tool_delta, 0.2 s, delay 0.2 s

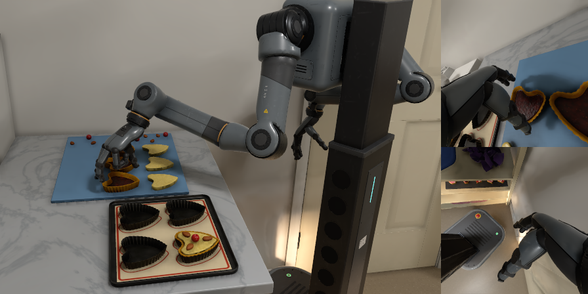R 365 650 1562, 37 84 -39, -75 52 41, 96, tips 17 -13 122, 29 106 123, 6 107 125, -18 107 121. L -265 549 1138, 0 100 0, 69 0 73, 96, tips 17 12 122, 29 -106 123, 6 -106 125, -13 -40 67. Base. Camera 1432, 1 38 92, 100 -4 0

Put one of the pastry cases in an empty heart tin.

L499500525500500499499t500500501i500500500r500500500 B500500500
